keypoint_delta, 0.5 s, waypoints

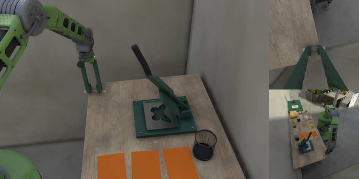R -265 849 965, 0 100 0, -100 0 2, 30. Camera 1751, -4 67 74, 100 6 0

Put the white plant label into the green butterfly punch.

R487490507519495495521501474
